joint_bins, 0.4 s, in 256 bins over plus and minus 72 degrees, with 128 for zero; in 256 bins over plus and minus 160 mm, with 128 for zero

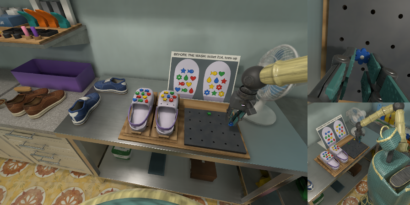R joints 136 26 33 114 -56 -51 49, 673 -144 112, 0 0 -100, -8 100 0, 21. Torso joints 659. Base. Camera 127 31 614, 68 29 -67, 39 -92 0

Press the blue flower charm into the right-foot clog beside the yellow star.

128 116 141 124 137 123 132 34 128 128 128 128
